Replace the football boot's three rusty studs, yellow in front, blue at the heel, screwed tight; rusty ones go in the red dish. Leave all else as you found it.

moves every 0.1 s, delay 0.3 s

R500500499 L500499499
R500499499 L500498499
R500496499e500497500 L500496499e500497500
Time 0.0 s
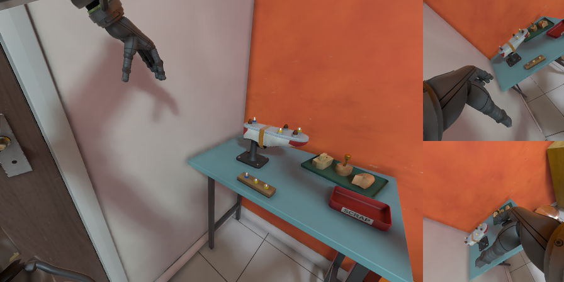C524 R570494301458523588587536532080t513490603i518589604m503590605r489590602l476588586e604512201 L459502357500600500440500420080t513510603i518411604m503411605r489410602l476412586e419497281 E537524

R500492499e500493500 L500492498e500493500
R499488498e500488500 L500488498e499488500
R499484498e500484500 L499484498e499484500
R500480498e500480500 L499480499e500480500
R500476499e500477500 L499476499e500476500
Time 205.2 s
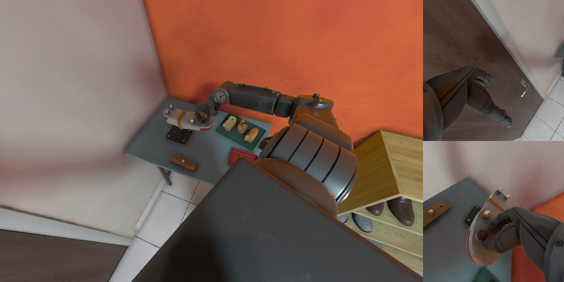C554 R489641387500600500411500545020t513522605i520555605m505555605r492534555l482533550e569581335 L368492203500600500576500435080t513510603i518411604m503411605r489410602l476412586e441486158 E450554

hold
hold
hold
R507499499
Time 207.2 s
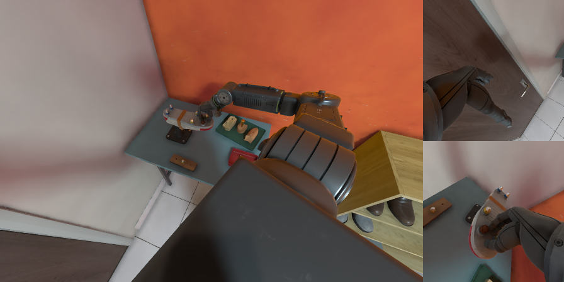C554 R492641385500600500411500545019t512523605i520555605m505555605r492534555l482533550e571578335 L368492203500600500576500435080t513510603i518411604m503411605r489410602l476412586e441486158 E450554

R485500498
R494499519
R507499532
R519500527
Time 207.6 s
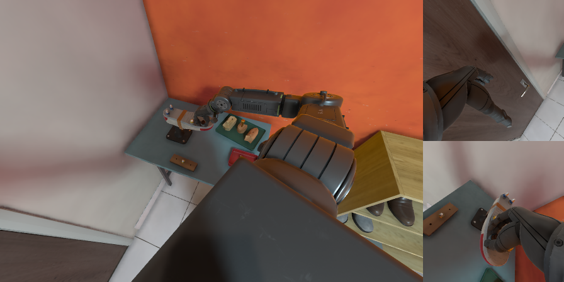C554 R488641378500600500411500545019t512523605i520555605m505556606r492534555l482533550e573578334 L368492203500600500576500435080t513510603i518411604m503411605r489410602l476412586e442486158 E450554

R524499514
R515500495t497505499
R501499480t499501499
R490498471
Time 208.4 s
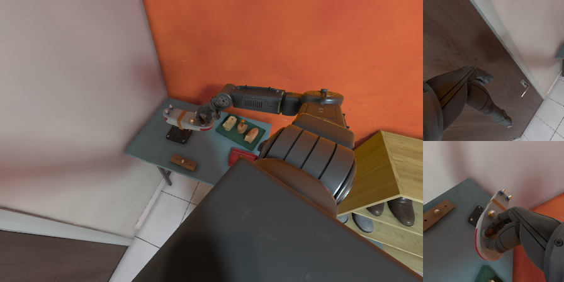C554 R490640381500600501411500545021t512523604i520558606m505556606r492534555l482533550e572577334 L368492203500600500576500435080t513510603i518411604m503411605r489410602l476412586e442486157 E450554

R507499532
R519500527
R523499514
R515500495t498504500
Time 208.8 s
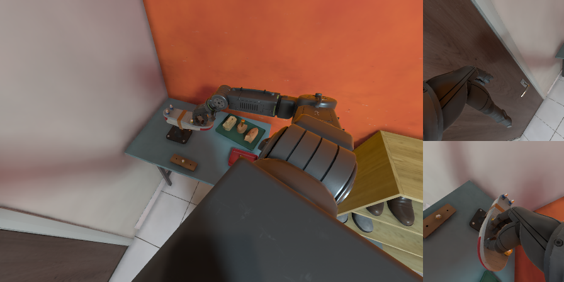C554 R486641382500600500411500545019t513523604i520555605m505555605r492534555l482533550e570580335 L368492203500600500576500435080t513510603i518411604m503411605r489410602l476412586e442486158 E450554

R501499480
R491498471
R486499469
R484499481
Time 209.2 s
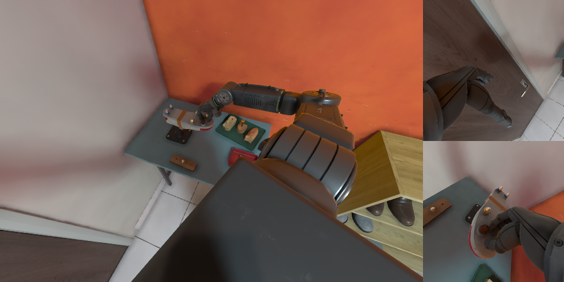C554 R492641385500600500411500545019t512523604i520555605m505555605r492534555l482533550e571578335 L368492203500600500576500435080t513510603i518411604m503411605r489410602l476412586e441486158 E450554

R485500498
R494499519
R507500532
R518499527
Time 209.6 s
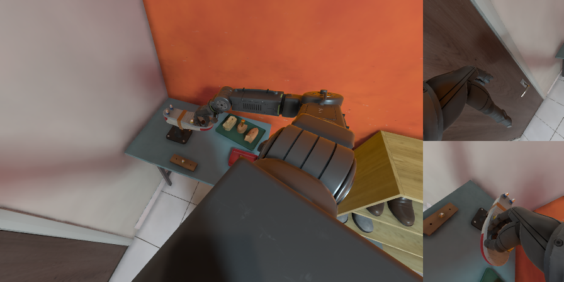C554 R488641378500600500411500545019t512524605i520555605m505556606r492534555l482533550e573577334 L368492203500600500576500435080t513510603i518411604m503411605r489410602l476412586e442486158 E450554

R524499514
R515500495t496504499
R502499480t499501500
R491499471
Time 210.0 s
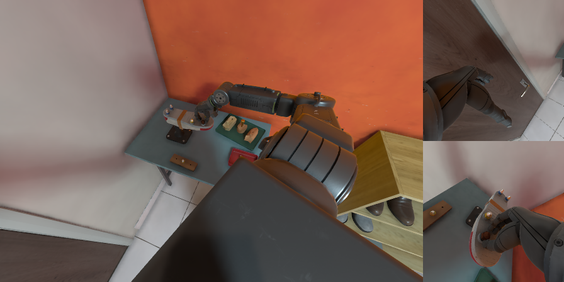C554 R489640386500600500411500545021t514521605i520555605m505555605r492534555l482533550e569580336 L368492203500600500576500435080t513510603i518411604m503411605r489410602l476412586e442486158 E450554

R485499469
R484499482
R485500498
R495499520
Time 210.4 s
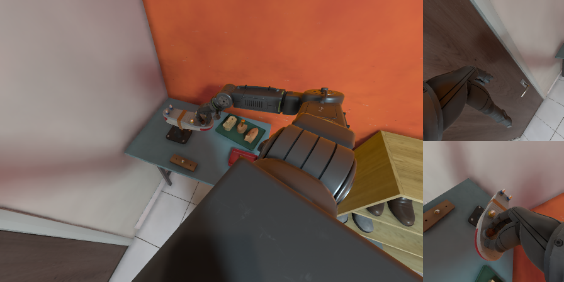C554 R490640381500600501411500545021t512523605i520557606m505556606r492534555l482533550e573576335 L368492203500600500576500435080t513510603i518411604m503411605r489410602l476412586e442486157 E450554

R506500532
R512499527
R512499514t499503499
R508499504
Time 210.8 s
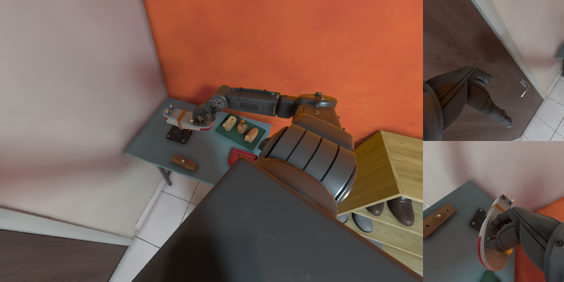C554 R486641382500600500411500545019t512523605i520555605m505555605r492534555l482533550e570580335 L368492203500600500576500435080t513510603i518411604m503411605r489410602l476412586e442486158 E450554

hold
hold
R501499498
hold
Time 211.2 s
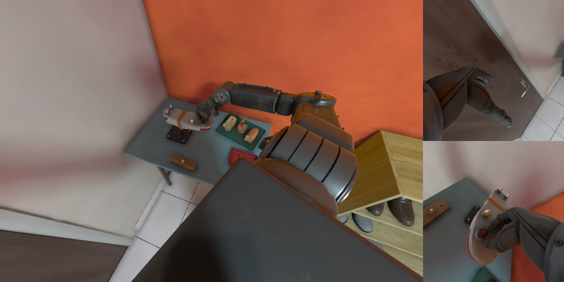C554 R490641387500600500411500545019t512524605i520555605m505555605r492534555l482533550e570579336 L368492203500600500576500435080t513510603i518411604m503411605r489410602l476412586e442486158 E450554

hold
hold
hold
hold
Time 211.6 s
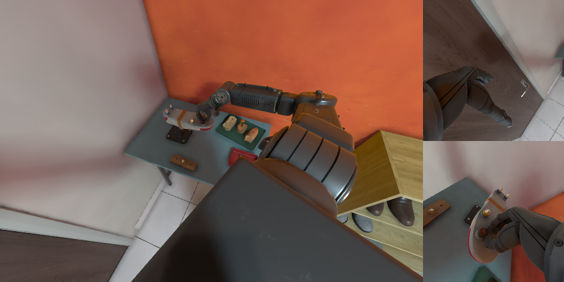C554 R490641387500600500411500545019t513524604i520555605m505555605r492534555l482533550e570579336 L368492203500600500576500435080t513510603i518411604m503411605r489410602l476412586e442486158 E450554

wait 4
R502498497t500497500i500503500m500503500
R502498496
R501498494t500498500i500502500
R499498492
R496499489
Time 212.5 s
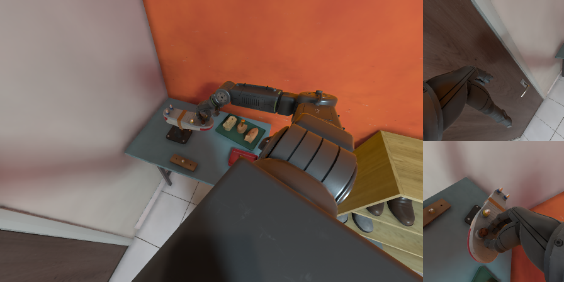C554 R490641387500600500411500545019t512523604i520555605m505555605r492534555l482533550e570579336 L368492203500600500576500435080t513510603i518411604m503411605r489410602l476412586e442486158 E450554

R495499488500501500500
R496499491500506500500
R498499495500510500500
R499499498500510500500
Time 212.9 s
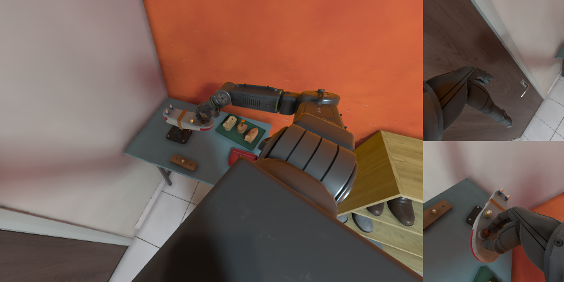C554 R490640385500600500411500545024t512521604i520557605m505558605r492534555l482533550e571578336 L368492203500600500576500435080t513510603i518411604m503411605r489410602l476412586e442486158 E450554

Rt500503500i500497500m500497500
R500500499500502500500t500506500i500495500m500495500
R500500500500499500500i500495500m500495500
Rt500505500i500494500m500495500
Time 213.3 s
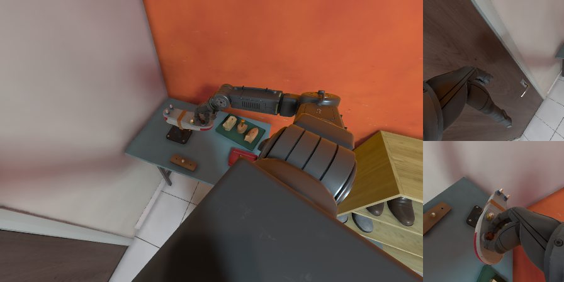C554 R489640383500600500415500552024t512521604i520557605m505558605r492534555l482533550e571578335 L368492203500600500576500435080t513510603i518411604m503411605r489410602l476412586e442486158 E450554

Rt500499500i500494500m500495500
Ri500494500m500495500
R500499499i500494500
Rt500501500i500494500m500500499
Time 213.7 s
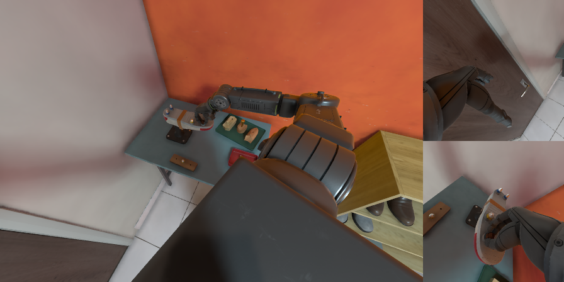C554 R488640383500600500415500553014t512525605i520552606m505553605r492534555l482533550e571579335 L368492203500600500576500435080t513510603i518411604m503411605r489410602l476412586e442486158 E450554

Rt500505499i499498499m500498499
Rt501512497i498496498m500495498r500500498l500500498
R501499499500498500500t502514496i498496497m500493497
R501499499500488500500r500500497l501500498
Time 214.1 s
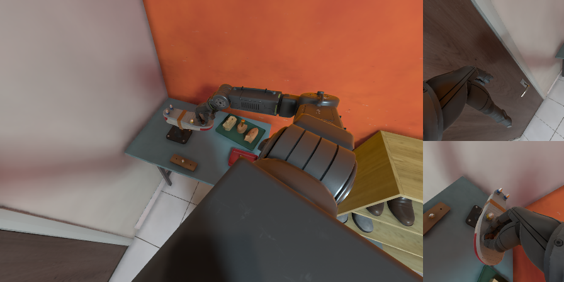C554 R488640383500600500415500553012t512523605i521546606m505549606r492534555l482533550e571579335 L368492203500600500576500435080t513510603i518411604m503411605r489410602l476412586e442486158 E450554

R501499499500476500500i499494497m499493497l501500498
R500499499500467500500t500512497i499494498r500500498
R501499499500464500500t500513496r500500498l500500498
R500499499500463501500t500514496i499493498m500492497r500500498l500500498
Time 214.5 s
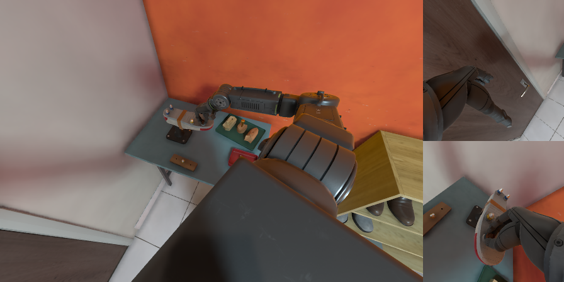C554 R488640383500600500413500550009t513526604i520546605m506549605r492534553l482533548e571579335 L368492203500600500576500435080t513510603i518411604m503411605r489410602l476412586e442486158 E450554

R501499499500462501500t500516495i498492497r500500498
R500499499500461501500m500491496r500500498l500500498
R500498499500462501500r500500498
R500498499500467500500l500501498
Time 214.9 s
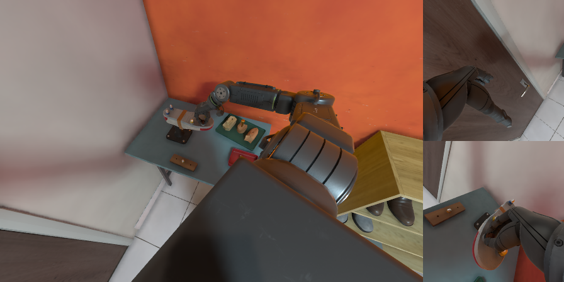C554 R488640382501600500401501515008t514526604i520546605m505549605r492534551l482533546e568579337 L368492203500600500576500435080t513510603i518411604m503411605r489410602l476412586e442486158 E450554

R500497499500475500500
R500495499501484500500t499516494r499501499e489497507
R500491499e497492506
R501487499e503488505
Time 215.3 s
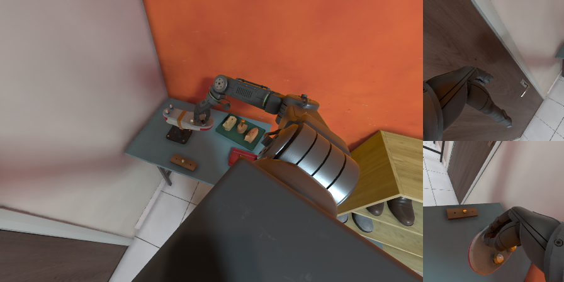C554 R488640382500600500404500473008t514526605i520546605m505548605r492534549l482533544e560584339 L368492203500600500576500435080t513510603i518411604m503411605r489410602l476412586e441486158 E450554

R501483499
R501480499r500501499l500501499
R501479499
R501484499
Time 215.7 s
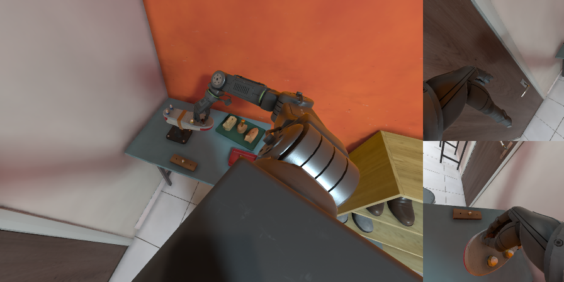C554 R488638382499600501408500460008t513526604i520546605m505549605r491535548l482534543e558583340 L368492203500600500576500435080t513510603i518411604m503411605r489410602l476412586e442486158 E450554

hold
hold
hold
hold
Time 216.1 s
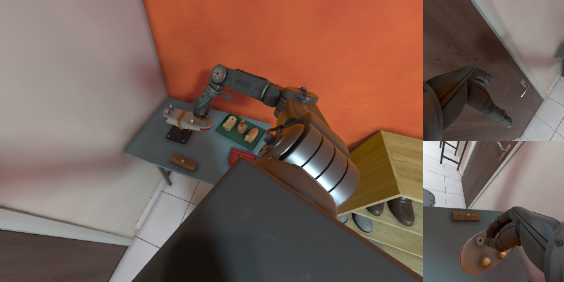C554 R488632382500600501408500460008t513526604i520546605m505549605r491535547l482535543e560579341 L368492203500600500576500435080t513510603i518411604m503411605r489410602l476412586e442486158 E450554

R508499495500498500500
R516501491501495501500t499515495i499494497r500501500
R529505485501493501500
R538510480502491502500
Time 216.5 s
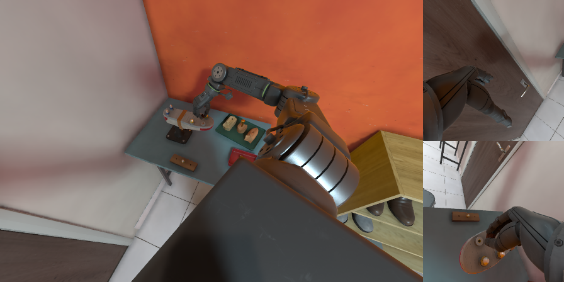C554 R488631382500600501408500460008t513526604i520546605m505549605r491535547l482535542e560579341 L368492203500600500576500435080t513510603i518411604m503411605r489410602l476412586e442486158 E450554

R543517478502488502500t499514496i499495499m500492497
R543523477502486502500t500514496
R545531477503484502500m499492496
R547536475503484502500i499495498m499491495e518481493
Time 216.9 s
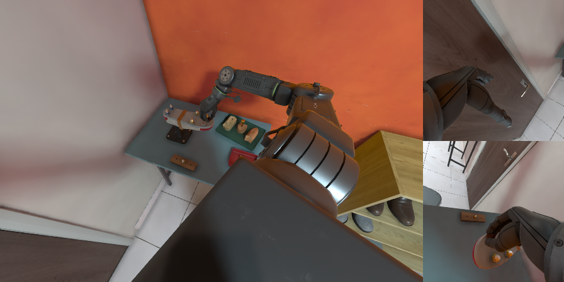C554 R497633378498600502412499453008t512526604i520545605m505549606r492536547l482535542e567575339 L368492203500600500576500435080t513510603i518411604m503411605r489410602l476412586e442486158 E450554

R550540474503484503500
R552541473503484503500
R553541473503484502500
R553541473503484502500
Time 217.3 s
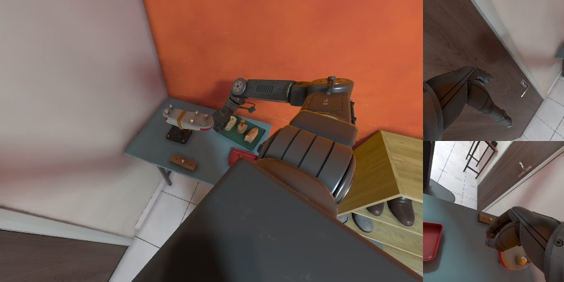C554 R512643371495600505421499439008t511526604i520545605m505549606r492536547l482535542e575569336 L368492203500600500576500435080t513510603i518411604m503411605r489410602l476412586e441486158 E450554

R552541473503484502500
R552541473503484502500
R550539474503485502500
R546536476503486502500e508518484
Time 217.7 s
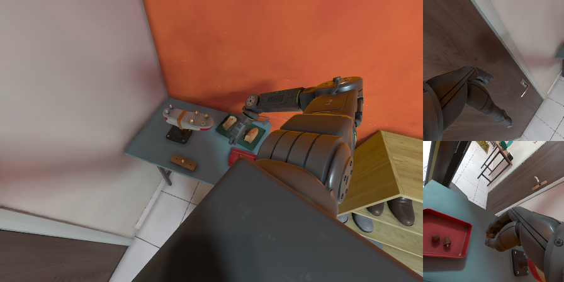C554 R528657362490599507433499426008t511526604i520545605m506549605r492536547l482535542e579567333 L368492203500600500576500435080t513510603i518411604m503411605r489410602l476412586e441486158 E450554

R537529480502489501500e505515488
R526521486502492501500e502511493
R515512491501495500500t502514496m499491496e501507495
Re500503499
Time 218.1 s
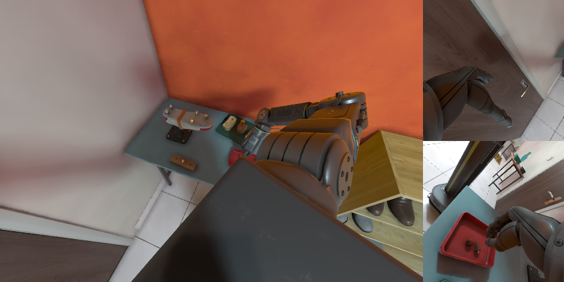C554 R544670355486599508447499415008t511526604i520545605m506549605r492536547l482535542e583573327 L368492203500600500576500435080t513510603i518411604m503411605r489410602l476412586e441486158 E450554

hold
hold
hold
hold
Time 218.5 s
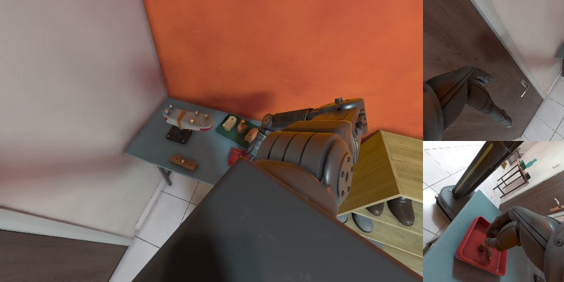C554 R549674352485599508452500413008t512526605i520545605m505549605r492536547l482535542e583576325 L368492203500600500576500435080t513510603i518411604m503411605r489410602l476412586e441486158 E450554

hold
hold
R499500500
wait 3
R500506499
R500512499
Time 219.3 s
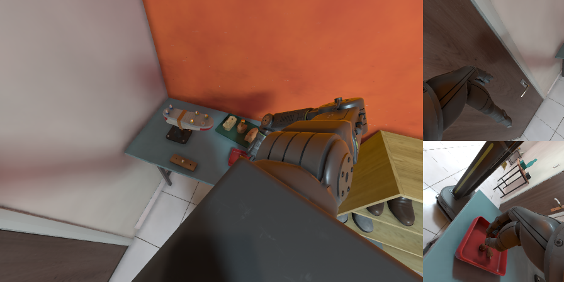C554 R549674352485599508452500412008t512527605i520545605m505549605r492536547l482535542e583576325 L368492203500600500576500435080t513510603i518411604m503411605r489410602l476412586e441486158 E450554

R500519499
R500522499
R500522499
R500520498
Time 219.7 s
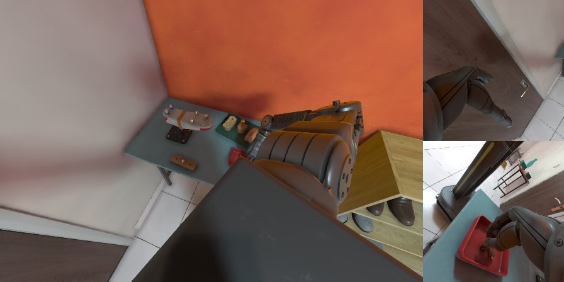C554 R549676352485599508452500413008t512527605i520545605m505549605r492536547l482535542e583578325 L368492203500600500576500435080t513510603i518411604m503411605r489410602l476412586e441486158 E450554

R499513498
hold
hold
hold
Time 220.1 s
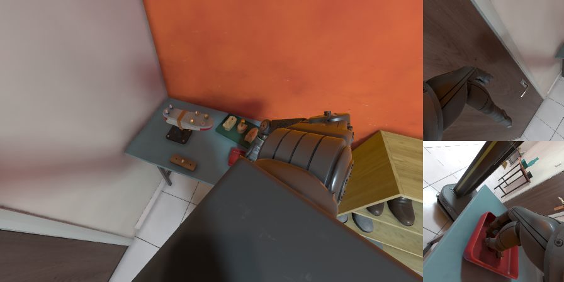C554 R549684352485599508452500412008t512527605i520545605m505549605r492536547l482535542e580586323 L368492203500600500576500435080t513510603i518411604m503411605r489410602l476412586e441486158 E450554

hold
Rt500507498i499498499m500495498
Rt500499500i500499500m500499500
Ri500501500m500501500
Rt500499500i500502500m500502500
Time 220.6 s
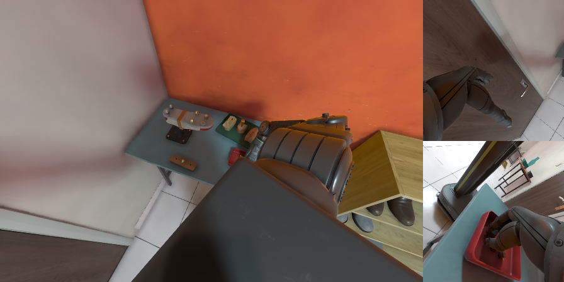C554 R549685352485599508452500413008t512527605i520545605m505549606r492536547l482535542e579587322 L368492203500600500576500435080t513510603i518411604m503411605r489410602l476412586e441486158 E450554

Rt500499500i500503500m500503500
Rt500498500i500503500m500503500
Rt500494500i500510500m500507500r500498502l500499503
Rt500496500r500498503
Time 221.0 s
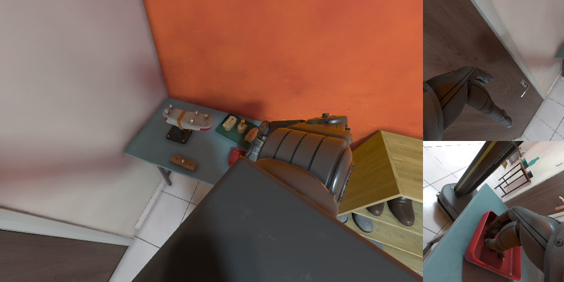C554 R549685352485599508452500413012t512524605i520547605m505551606r492536547l482535542e579587322 L368492203500600500576500435080t513510603i518411604m503411605r489410602l476412586e441486158 E450554

Rt500498500m500504500r500498505l501498505
Rr500500504l500499502
Rr500500503
Rt500501500l500500501
